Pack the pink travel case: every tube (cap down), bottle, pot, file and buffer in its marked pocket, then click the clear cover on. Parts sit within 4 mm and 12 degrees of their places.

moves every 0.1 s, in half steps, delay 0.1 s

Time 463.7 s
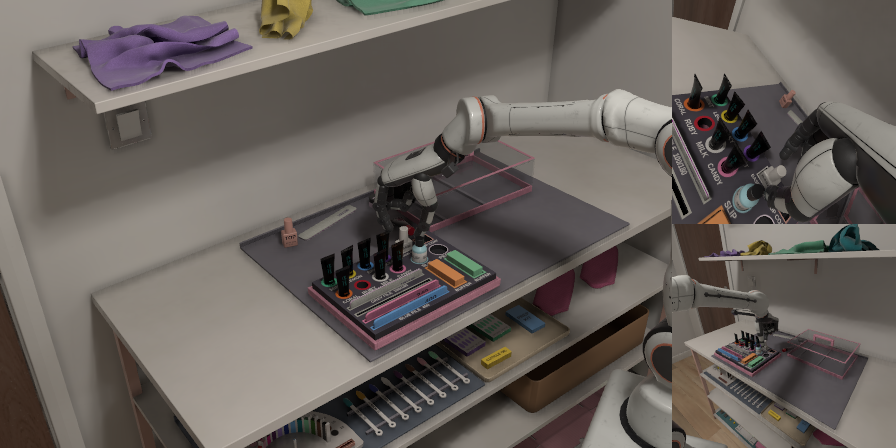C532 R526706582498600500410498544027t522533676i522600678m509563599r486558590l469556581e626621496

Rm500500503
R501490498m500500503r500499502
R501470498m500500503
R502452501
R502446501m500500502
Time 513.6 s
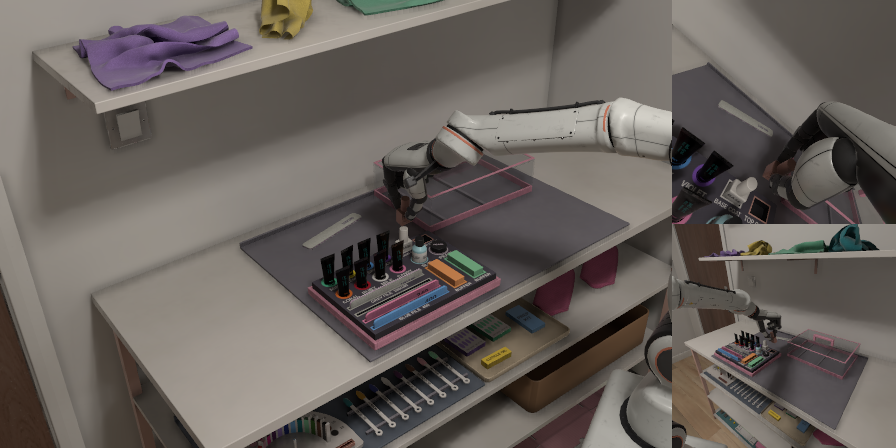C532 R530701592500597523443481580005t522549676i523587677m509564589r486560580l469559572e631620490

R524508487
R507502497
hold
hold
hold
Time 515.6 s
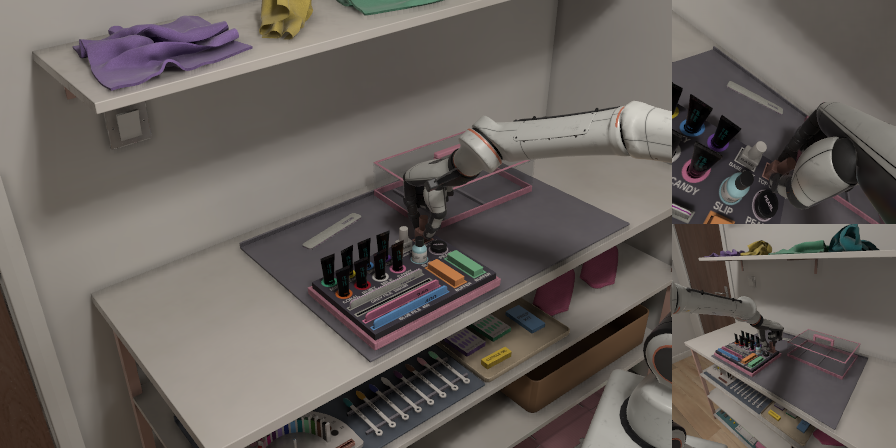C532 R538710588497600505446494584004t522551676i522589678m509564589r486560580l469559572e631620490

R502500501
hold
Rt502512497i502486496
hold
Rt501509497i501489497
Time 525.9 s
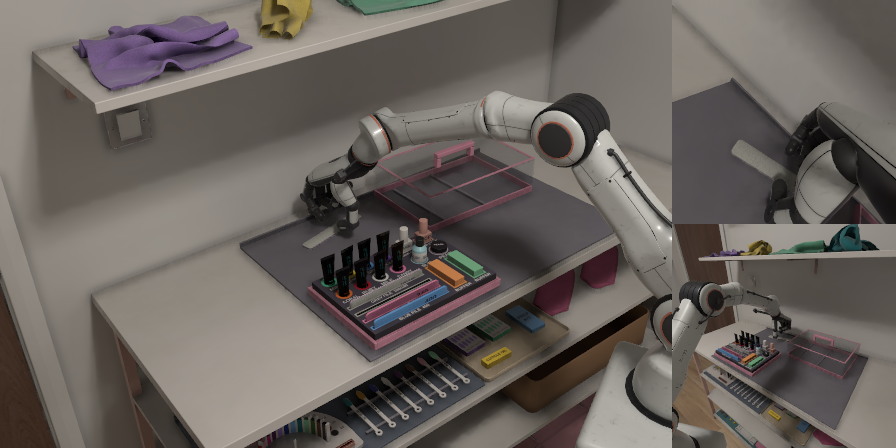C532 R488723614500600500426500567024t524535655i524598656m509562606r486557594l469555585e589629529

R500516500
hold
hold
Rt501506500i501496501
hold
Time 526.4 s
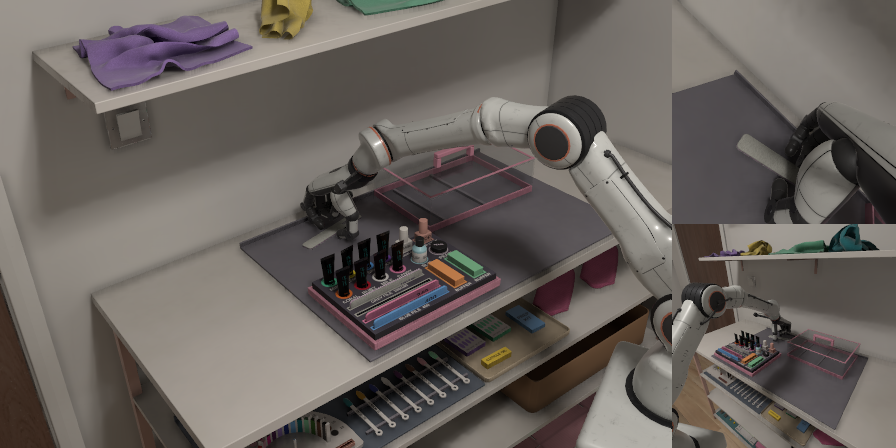C532 R488728614500600500426500567023t524535655i524598656m509562606r486557594l469555585e588630529

Ri500496501
Ri500495500
Rt500501500i500495500
Rt500501500i501495500
Rt500503500i500496500
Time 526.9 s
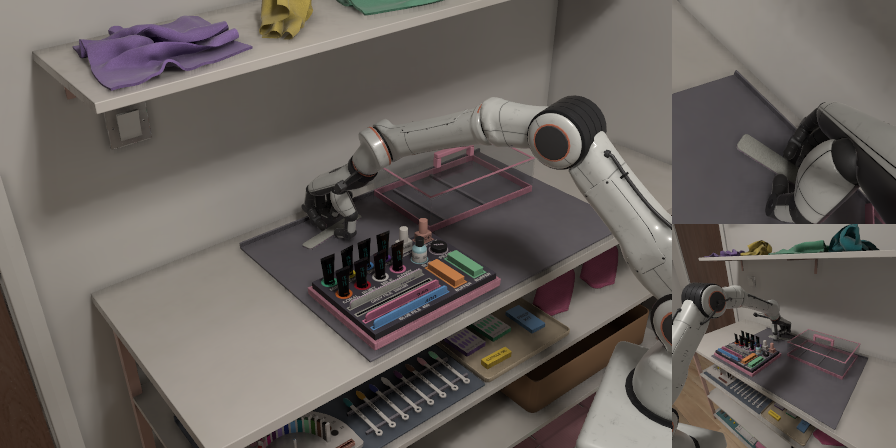C532 R487728614500600500426500567013t525541655i525590656m509562606r486557594l469555585e588630529

Rt500503500i500496501
Rt500504500i500496501
Rt500503500i501496501
Rt500501499i500499499m500500499l501500499
Rt500504497i500496497m500500496r499500497l501501497
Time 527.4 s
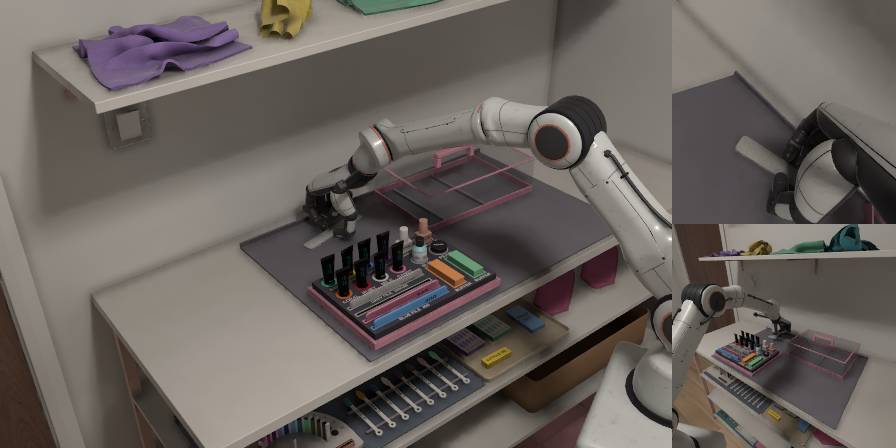C532 R487727614500600500426500567009t525544656i525587657m509562606r486557594l470555585e588630529

Rt500506496i501494496m500499495r500500496l501501496
Rm500500495r500500496l501501496
Rt500508498i501493498m500500495r500500496l501501496
Rm500500495r500500496
Rm500500496r500501496l500500497
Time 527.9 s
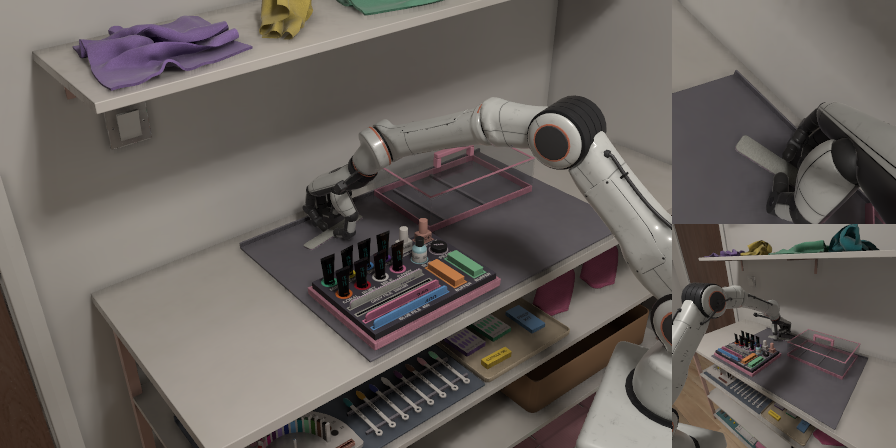C532 R488728614500600500426500567009t525544655i525587656m509561598r486557588l470557579e588630529

Rt500508497m500500496r500501496l500500497
Rm500500496r499501496l500501497
R503492499m500500496r499501496l500501497
R503476499
R511448502500504500500m500502498r500502497l500501498
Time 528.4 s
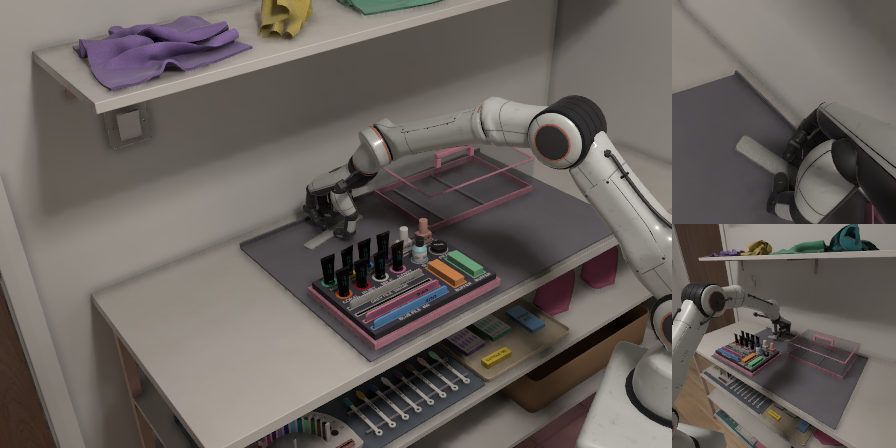C532 R488727614500600500426500567009t525544655i525587657m509561591r486558582l469558574e588630529

R528422508500510500500
R544408512500516500500
R552408515500520500500
R555410517498522499500
R561412518499524497500
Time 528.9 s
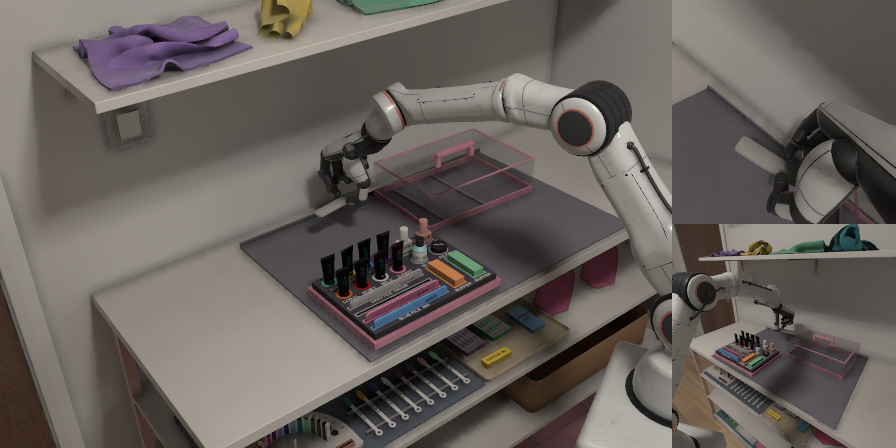C532 R497706617499600500436499577009t525544655i525587657m509563590r486560580l469559573e595622525

R571422522499530497500
R582434524499538497500
R589454526499544497500
R596472530499548497500
R601486530499552497500
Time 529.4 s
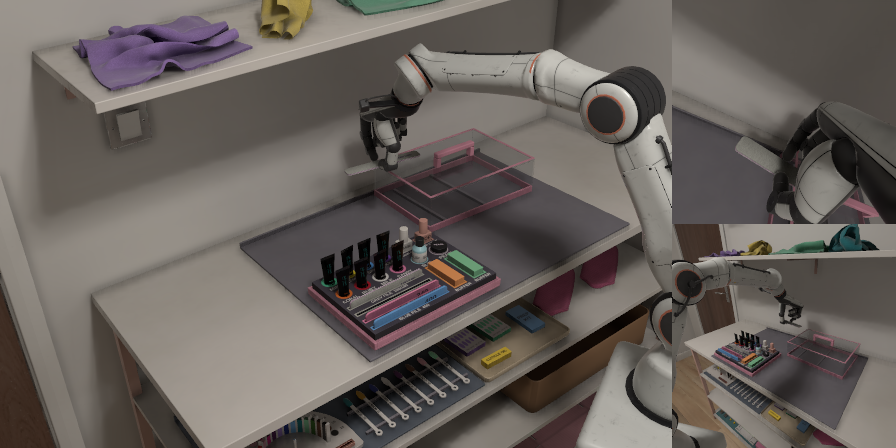C532 R519689624499600500465500594010t525544655i525587657m509563590r486560580l469559573e604614519

R603494530499556497500
R602498532500556496500
R602500532500556496500
R602500532500556496500
R603500530499556497500
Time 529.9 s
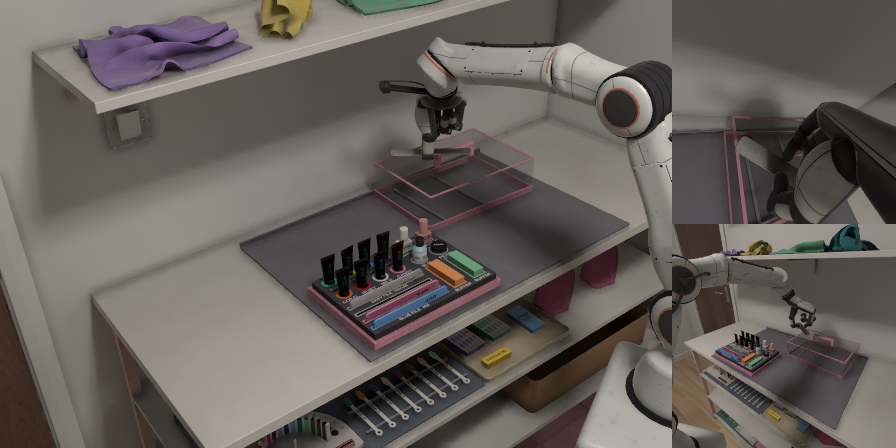C532 R546688632498600500517500599010t525544655i525587657m509563590r486560580l469559573e610612518

R604500533499556497500
R604498533498556496500
R603500530499556495500
R603502530500556496500t500507497i501492496m500501499r499501499
R597510528499554497500
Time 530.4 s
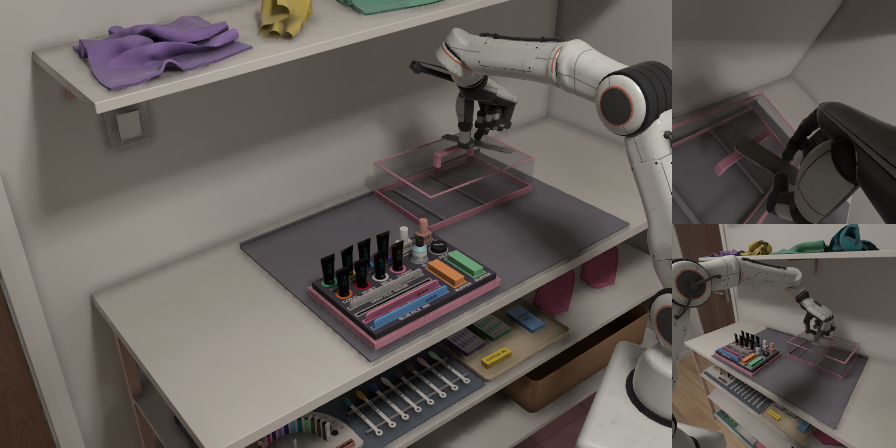C532 R574688641499600500564501577010t525544655i525587657m509563590r486560580l469559573e611614523

R588526528498548496500
R563546519498534496500
R530564509499516497500
R507564500
R500550496
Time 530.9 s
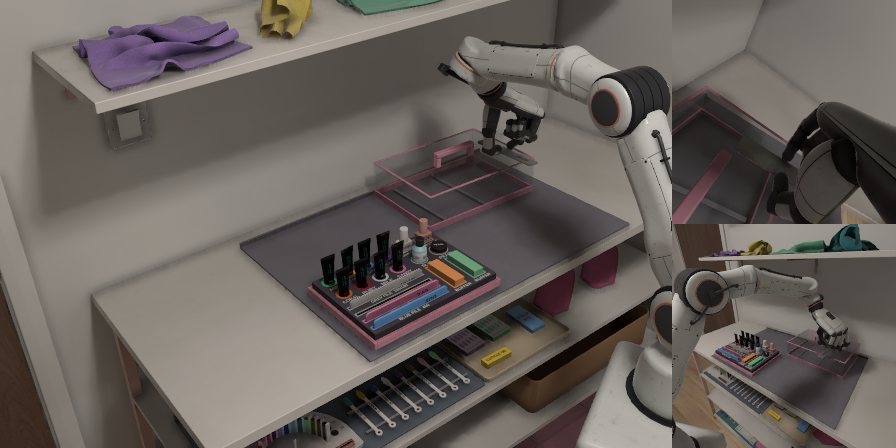C532 R591699646499600500585501553010t525544655i525587657m509564589r485560579l469559573e612619533

R499526497
R501510498
hold
hold
hold
Rt500503498i501496498
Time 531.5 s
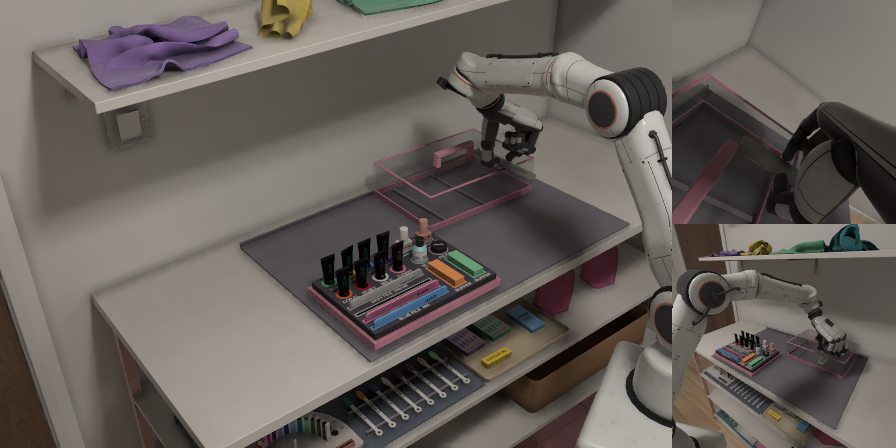C532 R590704646500600500584500554010t525544655i525587657m509564589r485560579l469559573e611620534

Rt500500501i500499500
Rt500499500i500501500
Rt500498500i500502500
Rt500497500i500503500
Rt499494500i499507500m500499505r500498503l500499502
Rt499492500i499510500m500499508r500497509l500499505
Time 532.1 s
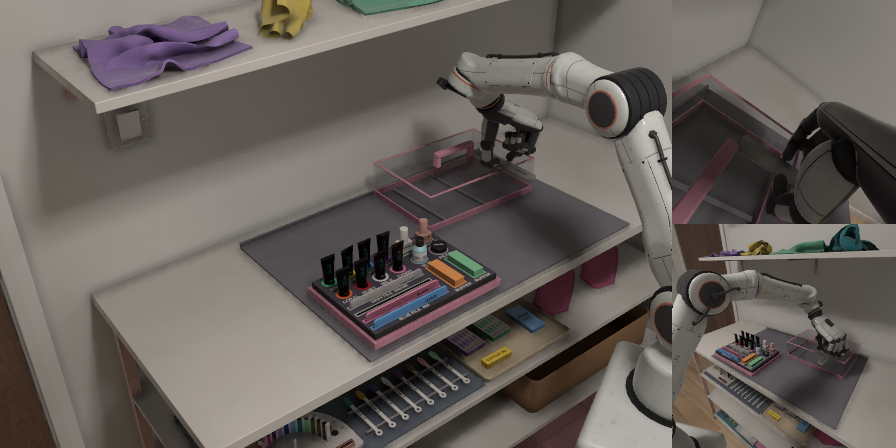C532 R590704646500600500584500554013t525542655i525589657m509564589r485560579l469559573e611620534

Rt499495500m500499508r500500507l501498504
Rm500500508r500499504l501498507
Rm500499507r500500503
Rm500499506l500501504
Rm500499504r500500503l501500502
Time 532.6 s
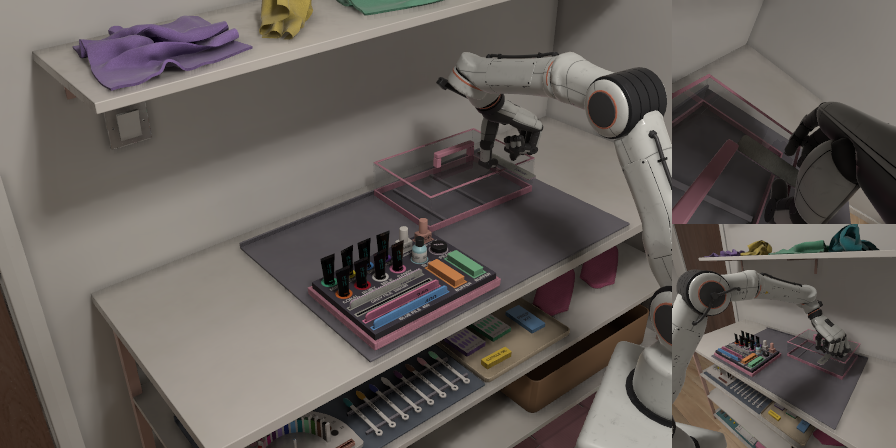C532 R590704646500600500584500554024t524535655i524598657m509563601r486558588l469556581e611620534

Rr500500503l501500502
Rr500500503
R501482498r500500503l501499501
R501454498r500499502l501499501
R501434498
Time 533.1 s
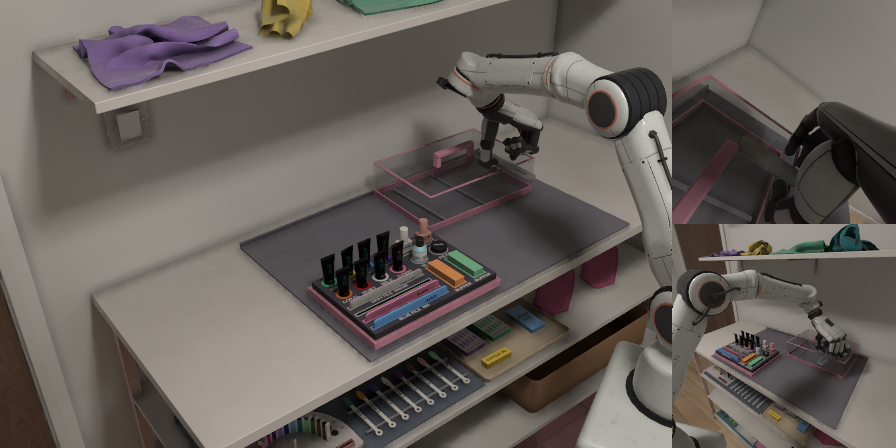C532 R590703646500600500584500554024t524535655i524599657m509562605r486558593l470556584e611620533

R502434497
R499454497
R501478498
R501496498
hold
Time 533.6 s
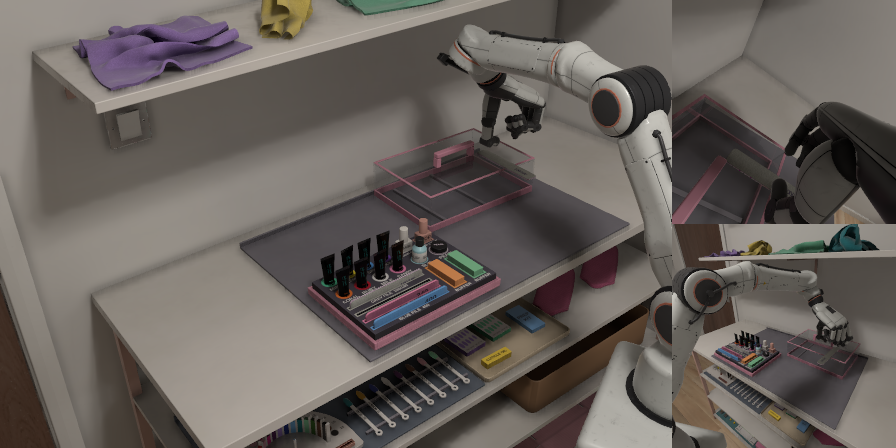C532 R590690646500600500585500553024t523535655i524599657m509562605r486557594l470555585e612619532

hold
Rt500499501i499501503
Rt501491510i498512513
Rt500474520i497530520
Rt502463519i499541515
Rt498463509i500532505
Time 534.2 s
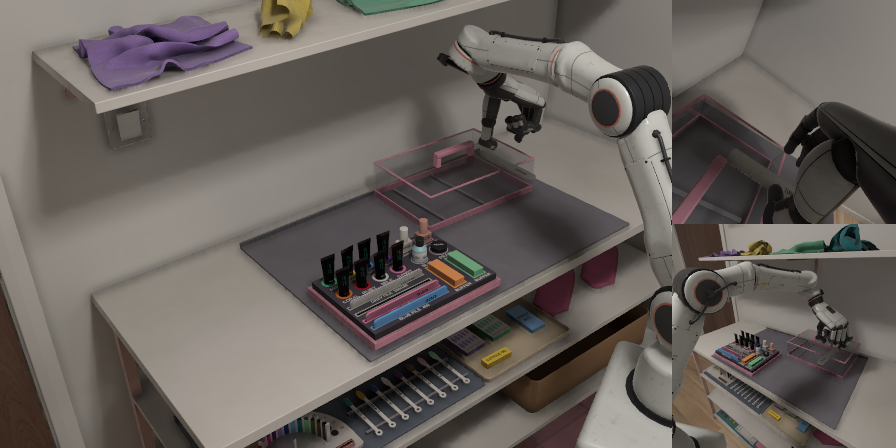C532 R590691646500600500584500553043t524524667i521614672m509562605r486557594l470555585e612619532

Ri501514500
Rt497489498i500506499
Rt499495498
hold
R505498496499500502500t500508501i500495501
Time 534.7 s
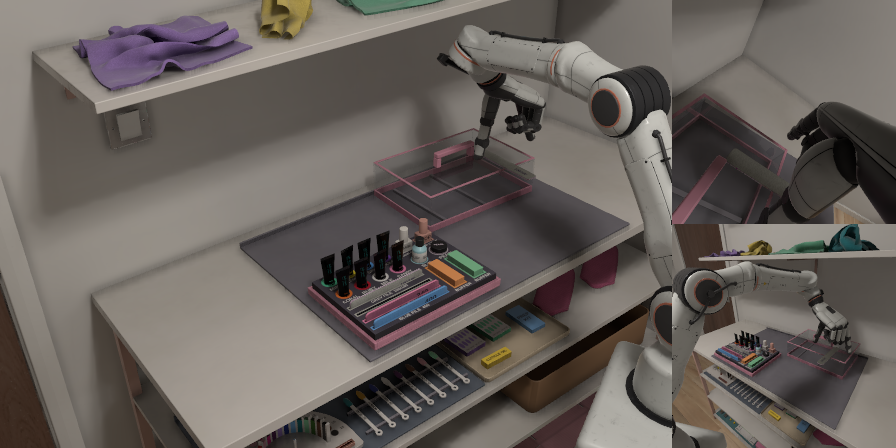C532 R590691646500600500584500553097t522486676i521647677m509562605r486557594l470555585e612619532

R514498492496500507500t500515501i500490501
R524500487493500512500t500517501i500489500
R534500483491500515500t499513500i500492499
R538502483489502519500t499513500i500491499
R539502482487502522500t500514500i500488500
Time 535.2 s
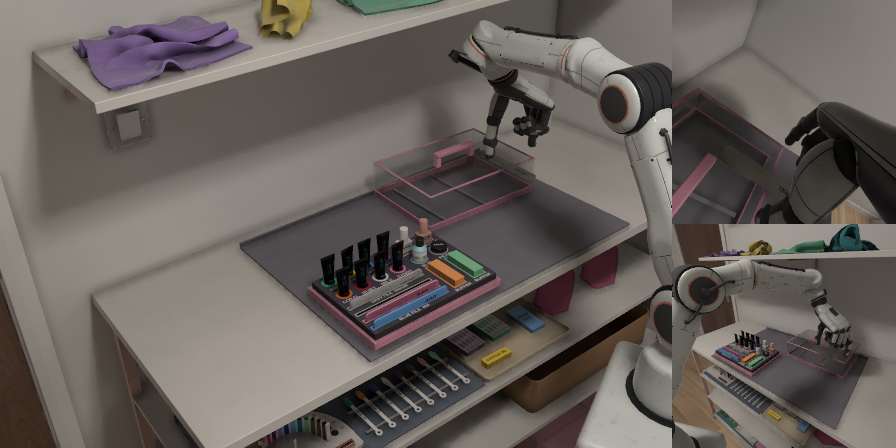C532 R595691644493600495584509553073t522503676i521633678m509562605r486557594l470555585e616617530

R536502482486500524500t500513500i500487500
R534502486486500524500t500511500i500487500
R532504486487500522500t500510500i500488500
R528506489487500522500t500509500i500488500
R525506489486500524500t500508500i500488500
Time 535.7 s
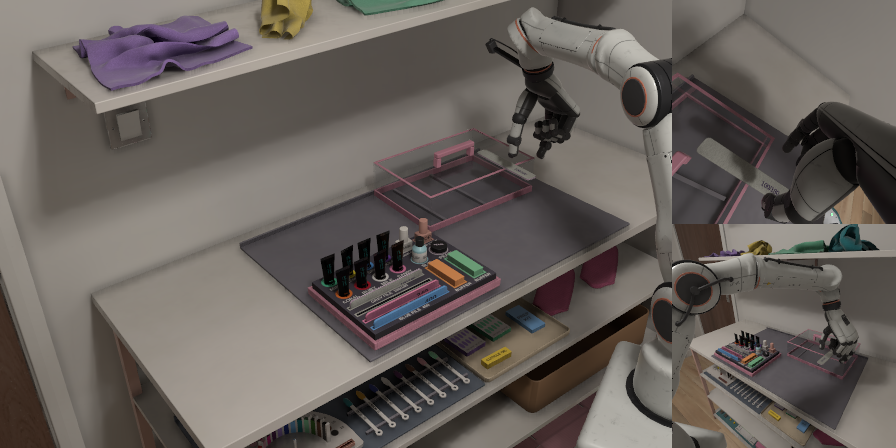C532 R603693639471594482580534550044t521522676i521613678m509562605r486557594l470555585e624615530

R523506493486500524500t500508500i500490500
R522504495487500522500t500501500i500497500m500500499r500500499l500500499
R518506494487500522500t500499500i500499500m500500501r500501500l501500500
R516508496486500524500t500499500m500500501r500500501l500500501
R513506498486500524500t500505499i500495499m500500499r500500499l500500499
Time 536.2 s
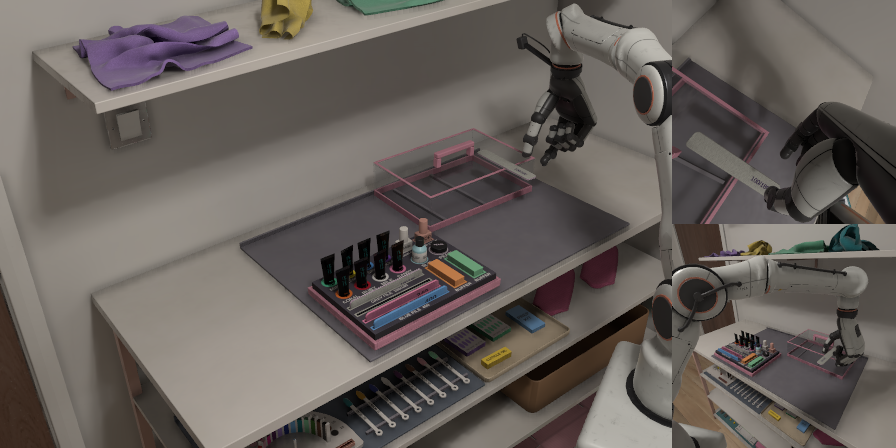C532 R607694637452582470570557544030t521530677i522602678m509562605r486557593l470555584e630617535

R512508500486500524500t500502500i500498500m500501500r500499500l500501500
R510508499486500524500t500502500r500500499l501500500
R507510500486500524500t500505499i500495499m500500498r500501498l501500499
R507510500486500524500t500501500i500499500m499500500r500500501l500499500
R506510501486500524500t500504499i500495499m500500499r500500499l500500499
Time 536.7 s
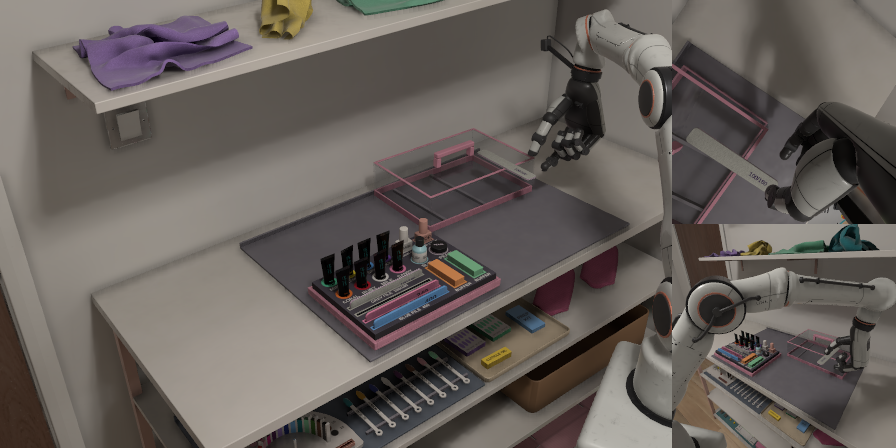C532 R609696636435565460555576534026t521533676i522599678m509562605r486557593l470556584e635623543

R504508500486502524500t500498501i499503501m500500502r500500501l500500501
R504510500487502522500r500500501
R504510500486500524500t500498501
R504510500486500524500
R504510500487500522500
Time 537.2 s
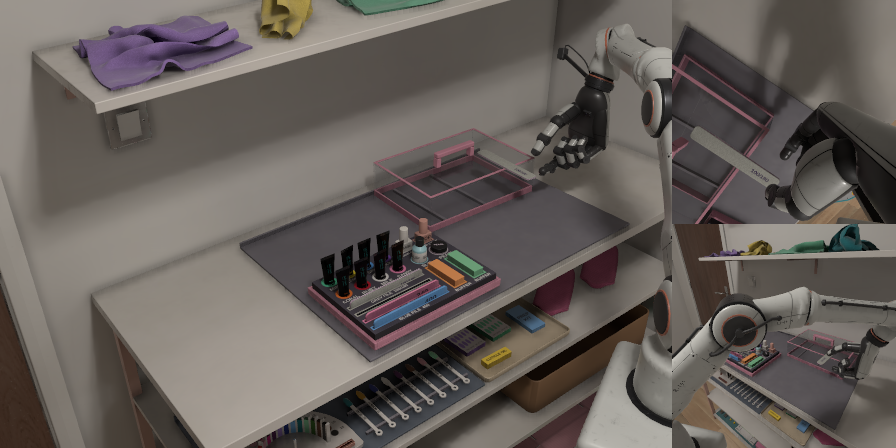C532 R610698637423543453537590522026t521533677i521600678m509562605r486557594l470555585e641632552

R503508499488500521500
R503508499490500517500
R503504499492500514500
R501502498494500510500
R499502497
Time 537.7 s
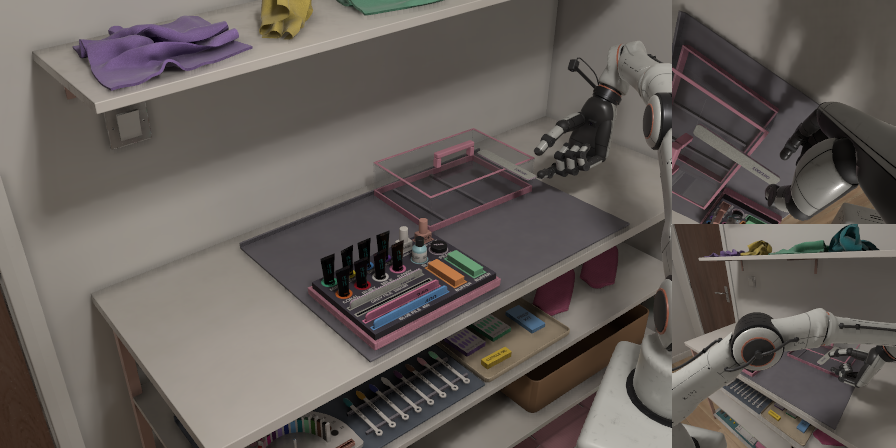C532 R610699637417524449521597512026t521533677i521600678m509562605r486557594l470555585e645642559

R499500497
R499498497499500502500
hold
R501500498
R489502498t500506500i500494500
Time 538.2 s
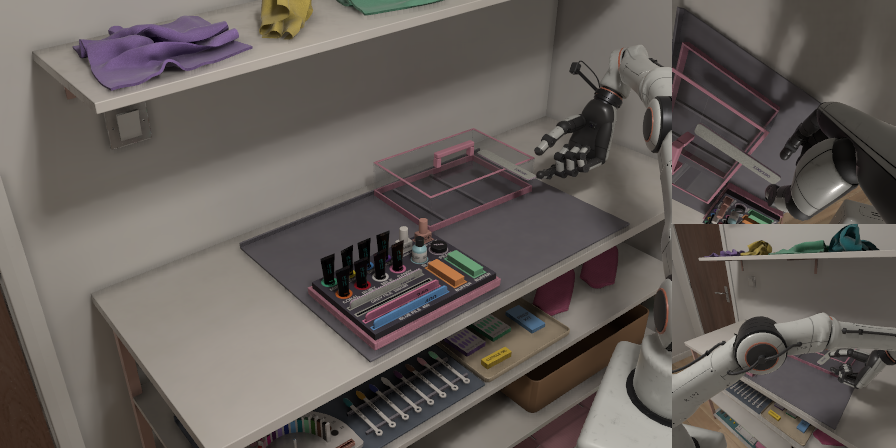C532 R610699637417520449518598510026t521533677i521600678m509562605r486557594l470555585e646643560

R468508502500504500500
R456510499t500505500i500494500
R457508490t500504500i500494500
R470502489503502499500t500504500i500494500
Rt500504500i501493500
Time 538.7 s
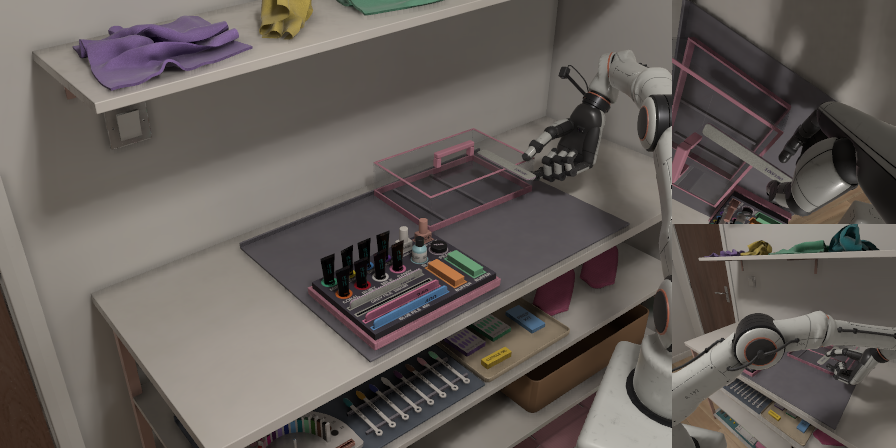C532 R602701637416520450518598510016t522540677i522593679m509562605r486557594l470555585e643642559

R499498497t500504500i501493500
Rt500504500i501493500
Rt499504500i500493500
R499498497t499505500i500493500
Rt500505500i501493500
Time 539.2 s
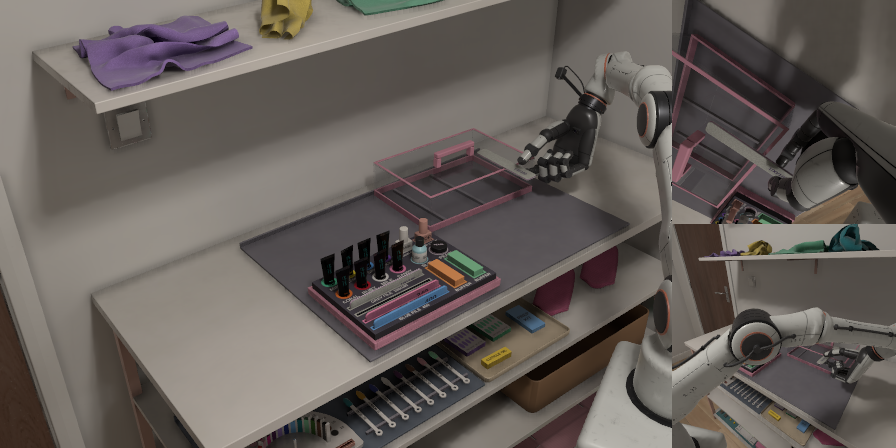C532 R601701636415521451518598511004t522546677i523582679m509562606r486557594l470555585e642640558

Rt500505500i501493499
Rt500505500
Rt500505500
Rt501504499i501496499m500500499r500500499
Rt501508497i502490497m500500496r500501497l500501497
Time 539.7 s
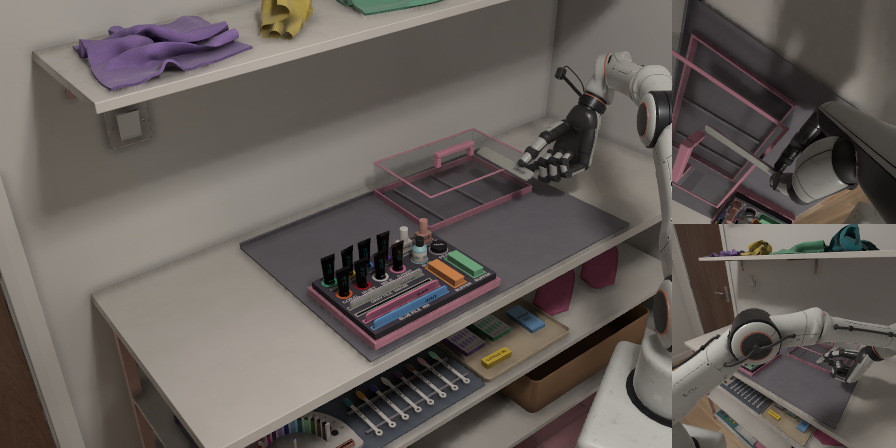C532 R601702636415521451518598511000t521552677i523575679m509562606r486557594l470555585e642639558

Rt502513495i503484494m500499495r500500496l501501496
Rt501514495m500500495r500500496
Rt501515495i502485494m500500495r500500496l501501496
R501490498m500500496r500500496
R501474498m500500496r500501496l501501497
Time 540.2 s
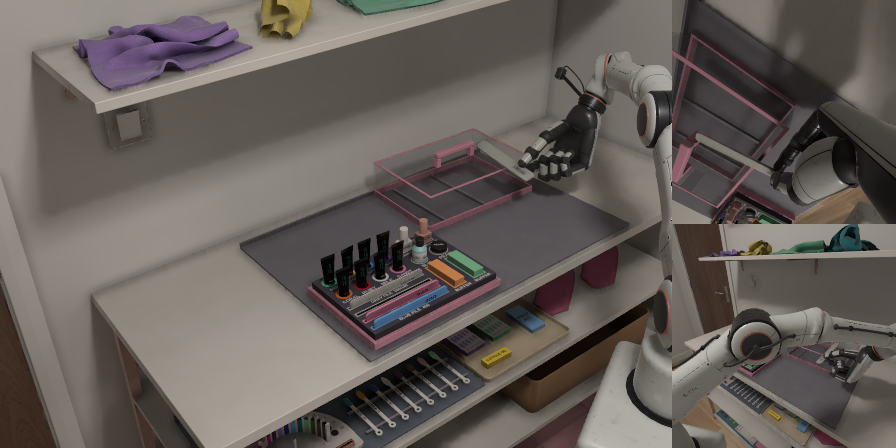C532 R601702636415521451518598511000t521553676i524573678m509562599r486557589l470557580e642640558

R499456483503494495500m500500496r500501496l500501497
R495442457508480484500m500500496r500501496l500501497
R483444431517466473500m500500496r499501496l500501497
R469456409523456465500
R451470396529450464500t502515495m500501497r499501497l500501497
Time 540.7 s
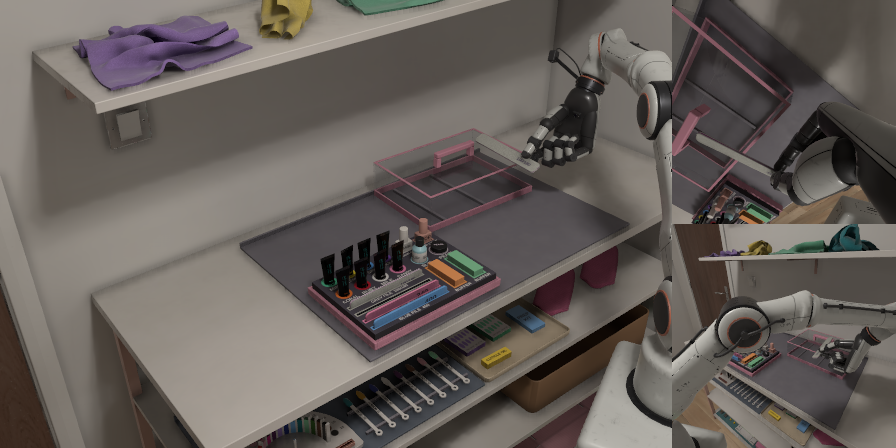C532 R600691628425533442527594520000t521553676i524573678m509562592r486558582l470559575e638631551

R434484392532448466500
R425494392534448467500m500502498r500502498
R422498390536448471500
R420496389541448475500
R421496387543450479500
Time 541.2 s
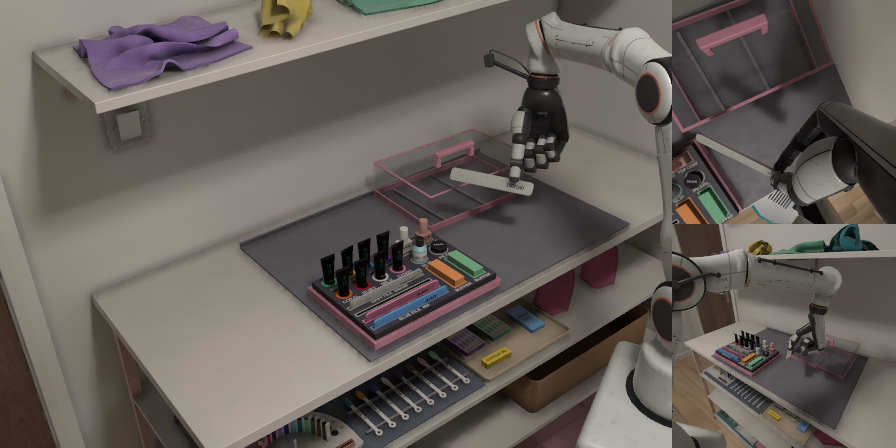C532 R585690599471569434533572561000t521554676i524573678m509564589r486560579l469560572e626610520

R426496387543450484500
R430498388541452490500
R431500390541454494500
R432502391540454499500
R433506394538454502500
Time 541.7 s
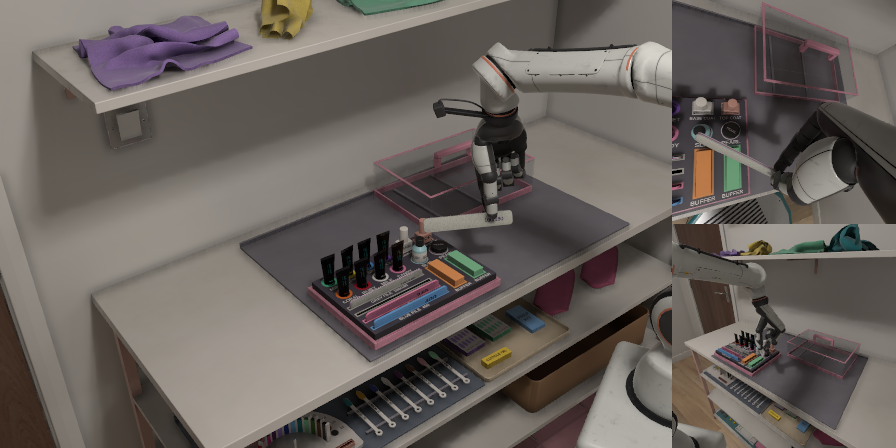C532 R567691571508592463504537593000t521554676i524573678m509564589r486560579l469560572e633602488

R433510399536456506500
R431516405533460508500
R425522411532462510500
R422528416528462512500
R436526436520470510500
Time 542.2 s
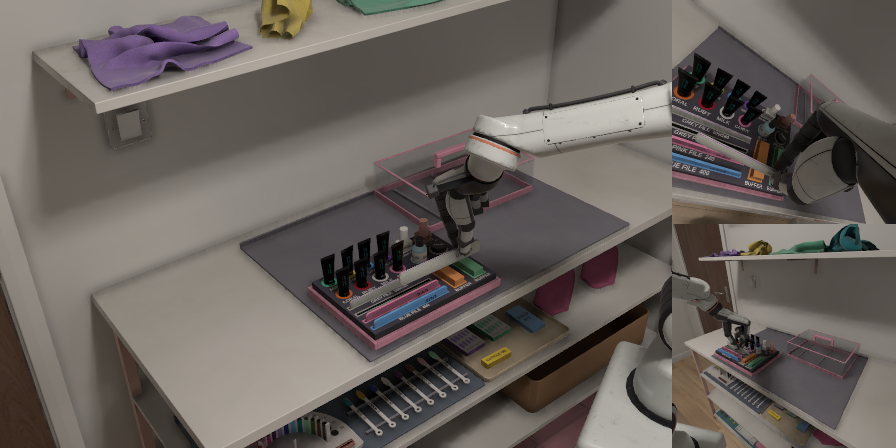C532 R548695546513599504464501593000t521554676i524573678m509564589r486560579l469560572e650603481

R456520457511480509500
R476510481503490507500
R493502496
R501500503
hold
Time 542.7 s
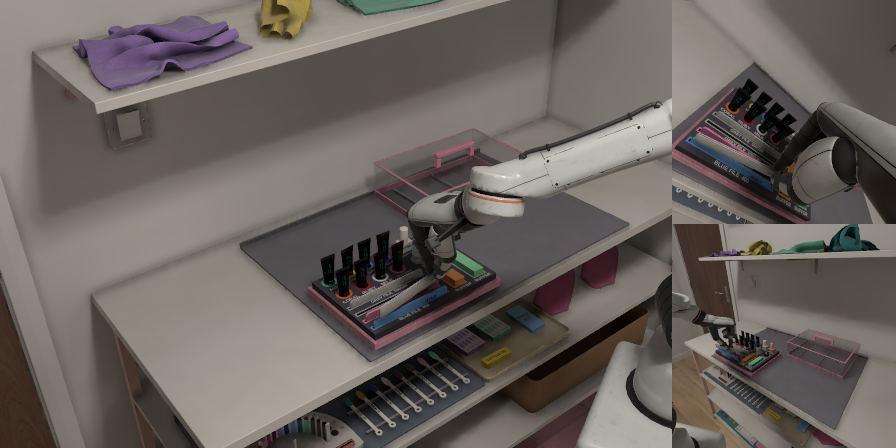C532 R537699536506598518449488585000t521554676i524573678m509564589r486560579l469560572e650603483

hold
hold
R502500504
R501500505t503515495r500501500
hold
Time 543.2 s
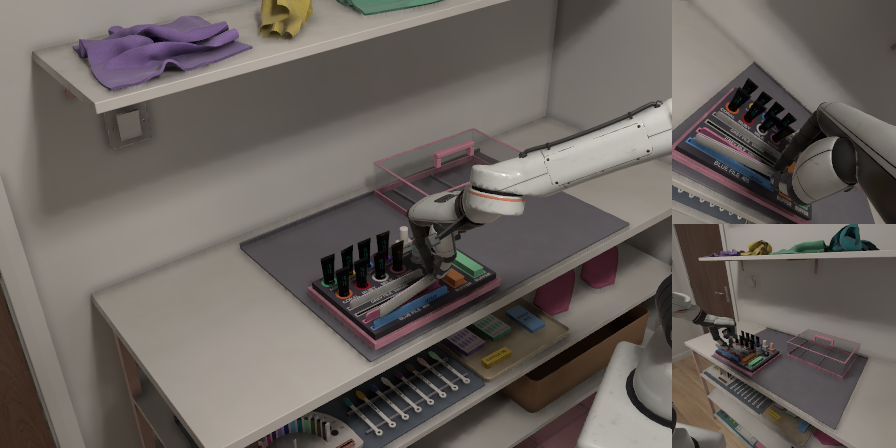C532 R537699537505598517449488585000t521554676i524573678m509564589r486560579l469560572e650603483

hold
hold
R488500521497502498500
R473502540491504495500
R467504548489504496500
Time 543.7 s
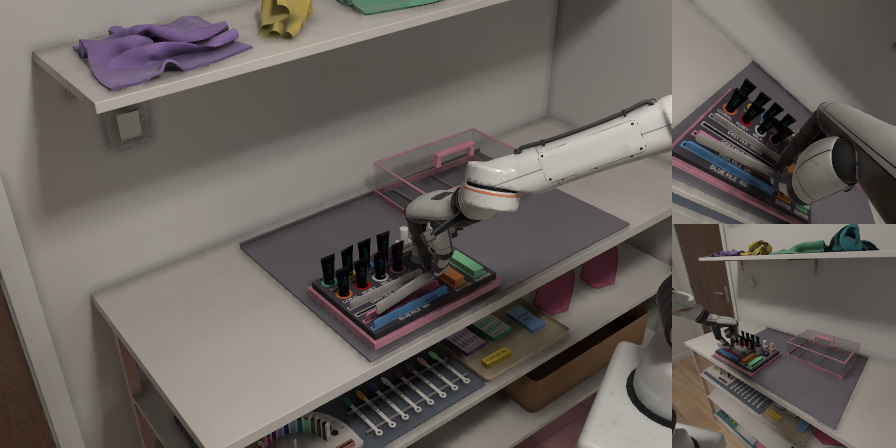C532 R535699540507599515450491586000t521554676i524573678m509564589r486561579l469560572e648603483

R470506545489502496500
R482514529
R493522512498502499500
R498520503
R498516503
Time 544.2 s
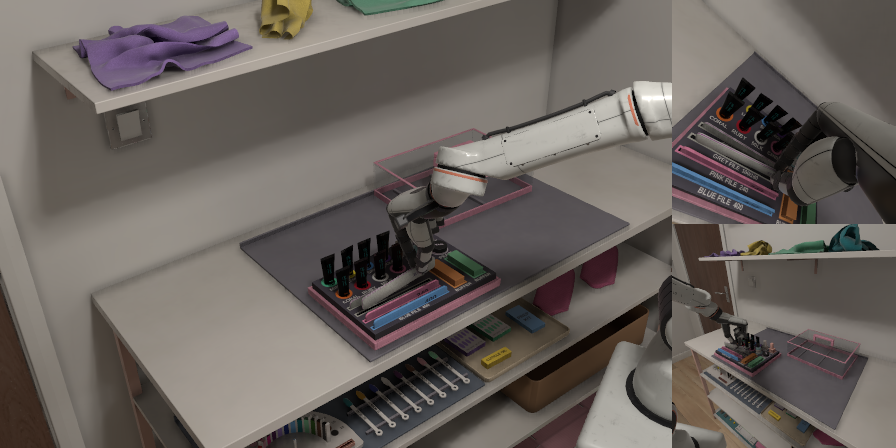C532 R530703547511599507452499588000t521554676i524573678m509564589r486561579l469560572e635602486

R500510504
R501508503
R501508503
R498508503
R496504507
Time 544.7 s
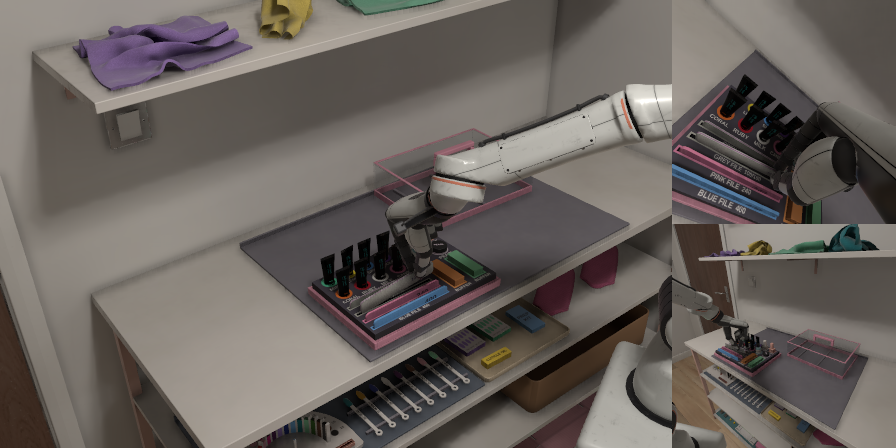C532 R529706548510599508452498588000t521554676i524573678m509564589r486561579l469560572e633602487

R493502508
R496504502499500502500
R502506497498500503500
R506508494499500506500
R505508496496500507500
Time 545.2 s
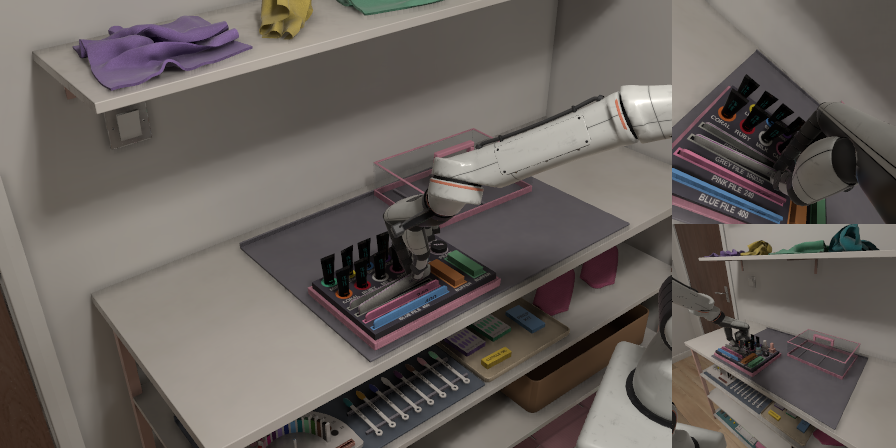C532 R528708548509599507452499588000t521554676i524573678m509564589r486561579l469560572e631602487

R503508499495500509500
R503508502496500507500
R504506500497500505500
hold
R502498501500500500500
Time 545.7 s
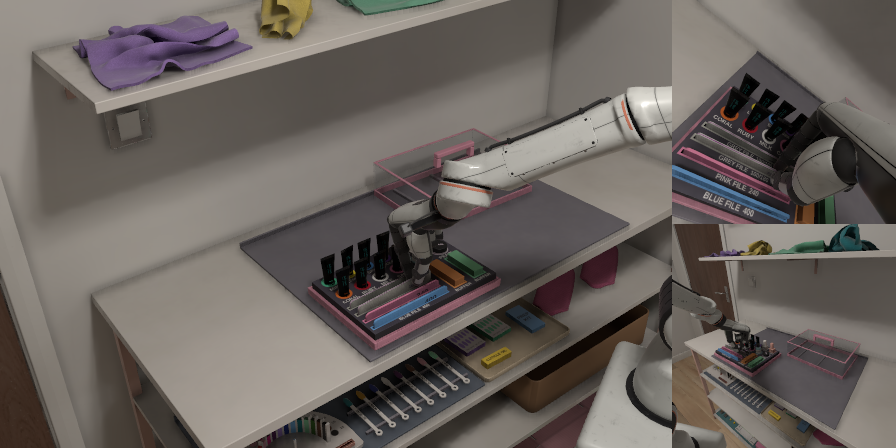C532 R528711548503600503452499588000t521554676i524573678m509564589r486561579l469560572e633602486

hold
Rt503511497i502489497
Rt501504499i501496499
Rt500499500i500500499
Rt500499500i500502500
Rt500500499i499504500
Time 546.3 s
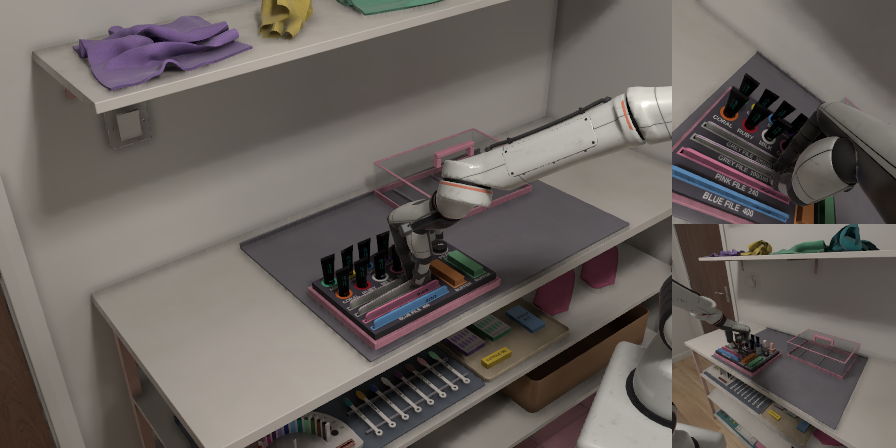C532 R528710548504600503452499588000t521551677i524572678m509564589r486561579l469560572e633602486

Rt500500499i499506500
Rt500497499i498512500m500499503r500499502l500499502
Ri498515499m500499508
Rt500498500i499509500m500499506r500497508l501497507
Rt501501501i500503501m500496507r500498506l501498504
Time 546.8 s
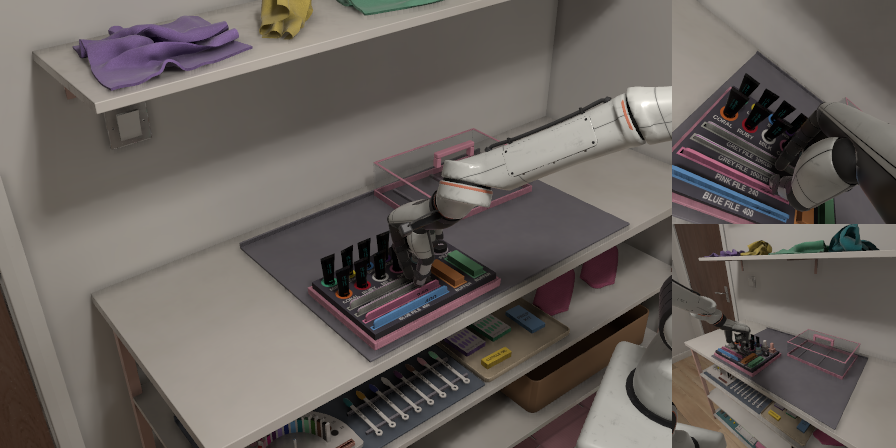C532 R528710548504600503452499588003t521547676i523581677m509563593r486560581l469559573e633602486

Rt500502501i500499501m500498506l501498507
Rm500499506r500500503l501499506
Rt500501500m500500503l501499506
Rm500500503r500500503l500500503
Rm499501503r500500503l500500501
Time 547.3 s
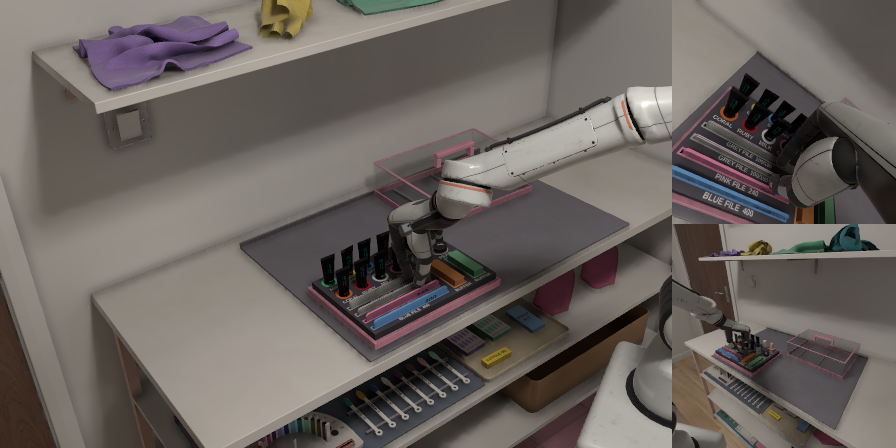C532 R528710548504600503452499588002t521549677i522584678m509560602r486558589l470555583e633602486

Rr500500503
R500494500r500500503
R500474500m500501501
R503454499
R503446499
